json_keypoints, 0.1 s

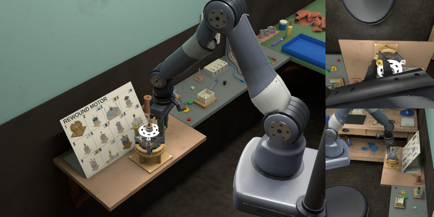R 473 -75 156, 1 -1 -100, 11 99 0, 18. Base. Camera 54 1064 1189, 27 -74 -62, -94 -34 -1
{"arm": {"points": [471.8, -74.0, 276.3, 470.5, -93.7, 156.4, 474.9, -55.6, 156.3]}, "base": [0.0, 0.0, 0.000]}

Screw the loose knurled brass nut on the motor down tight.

{"arm": {"points": [471.1, -74.8, 276.8, 464.3, -86.9, 156.7, 480.7, -62.6, 156.9]}, "base": [0.0, 0.1, 0.000]}
